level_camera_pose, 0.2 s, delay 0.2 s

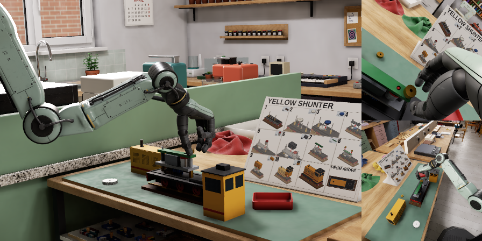R 31 371 1711, 4 100 3, 72 -5 69, 30, tips 20 31 149, 31 81 150, 8 81 150, -13 48 80. Camera 532, -1 17 99, 100 4 0
R508593678504600503572495569030t500500500i500500500m500500500r500500500

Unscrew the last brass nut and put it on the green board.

R499593681504600503572495569029t500501500
